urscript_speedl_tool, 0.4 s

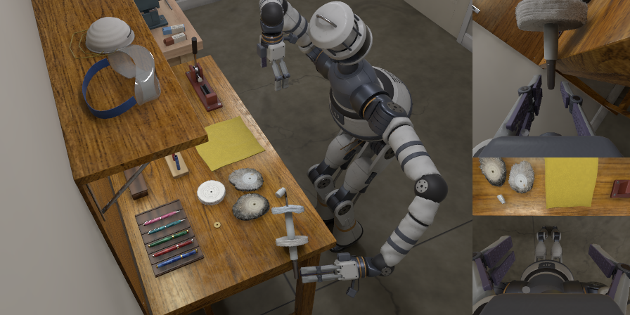R 59 942 1197, 0 100 0, -39 0 92, 120. L 134 1275 663, -100 4 -7, -1 79 61, 33. Camera 2057, -5 74 67, 100 6 0

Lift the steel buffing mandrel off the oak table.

speedl(in_tool([0.000, 0.000, 0.000, 0.00, 0.00, 0.00]), a=5) # right
rq_move(0) # right
speedl(in_tool([0.009, 0.001, 0.047, 0.00, 0.00, 0.00]), a=5) # left
rq_move(197) # left
